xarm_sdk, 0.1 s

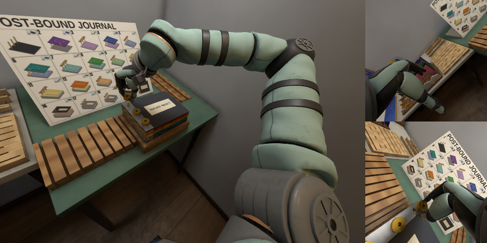R 560 -214 139, 0 0 -100, 94 35 0, 10, tips 13 24 104, 12 55 105, 6 38 53. L 430 270 233, 0 0 -100, -100 0 0, 81, tips 13 10 103, 18 -89 104, 3 -90 105. Base. Head -44 32. Camera 224 -63 409, 41 -59 -69, -66 -72 22
right.set_servo_cartesian([559.8, -214.4, 139.1, -179.8, 0.1, 110.6])
right.set_gripper_position(106)
right.move_thumb(12.8, 23.5, 104.4)
right.move_index(12.4, 55.0, 105.5)
right.move_middle(5.7, 37.5, 53.2)
left.set_servo_cartesian([430.3, 270.2, 233.4, 180.0, -0.1, -90.0])
left.set_gripper_position(850)
left.move_thumb(12.7, 10.3, 103.3)
left.move_index(17.8, -89.0, 104.3)
left.move_middle(3.4, -89.5, 105.2)
base.move(0.0, 0.0, 0.0)
head.move(-44.2, 31.5)

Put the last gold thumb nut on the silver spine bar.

right.set_servo_cartesian([559.9, -215.4, 134.3, -179.8, 0.0, 110.6])
right.set_gripper_position(0)
right.move_thumb(13.7, 37.1, 100.6)
right.move_index(14.5, 40.4, 101.1)
right.move_middle(5.7, 37.6, 53.2)
left.set_servo_cartesian([430.6, 270.5, 233.2, 180.0, -0.1, -90.0])
